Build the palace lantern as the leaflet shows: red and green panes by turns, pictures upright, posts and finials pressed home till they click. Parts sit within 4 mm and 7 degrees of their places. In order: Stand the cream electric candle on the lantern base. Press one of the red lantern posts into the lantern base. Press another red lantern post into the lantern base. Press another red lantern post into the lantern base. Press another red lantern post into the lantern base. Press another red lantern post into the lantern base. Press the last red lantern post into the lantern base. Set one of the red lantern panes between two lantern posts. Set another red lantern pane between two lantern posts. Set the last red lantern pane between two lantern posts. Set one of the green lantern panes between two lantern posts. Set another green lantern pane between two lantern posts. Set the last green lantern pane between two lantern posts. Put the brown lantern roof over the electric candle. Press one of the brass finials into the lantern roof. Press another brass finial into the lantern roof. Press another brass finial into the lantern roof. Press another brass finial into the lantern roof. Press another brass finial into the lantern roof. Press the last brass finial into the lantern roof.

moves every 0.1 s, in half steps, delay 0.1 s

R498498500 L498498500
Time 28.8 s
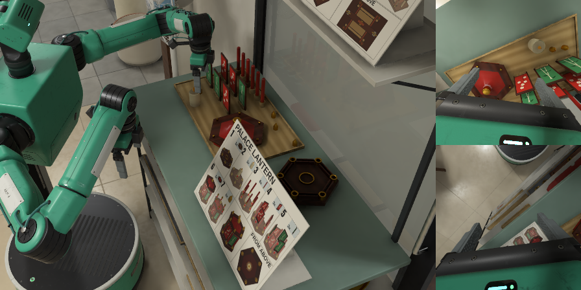C543 R428745491499600500519500598110e388731418 L475758598499600500519500598110e441742675

L498498502
L496498502
L496498504 B501499500
L496500504 B502498500
L496500504 B502498499
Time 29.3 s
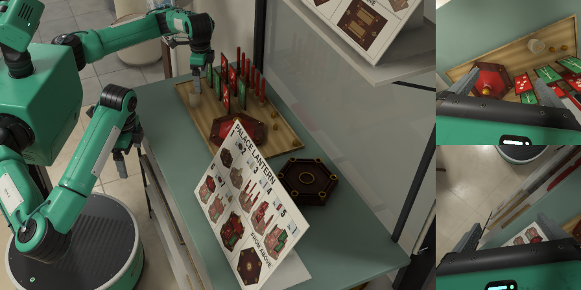C543 R428745491499600500519500598110e388731418 L475758599499600500519500598110e441742676

L494498506 B502498499
L492496510 B503497499
L491498512 B503496499
L493500512 B503496499
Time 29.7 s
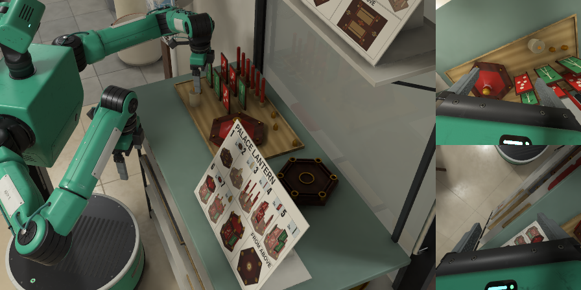C543 R428745489499600500520500598110e389731417 L475758599499600500520500598110e441742675

L491498512 B504496499
L489498514 B505495499
L489498516500498500500 B505494499
L489498516 B505494499
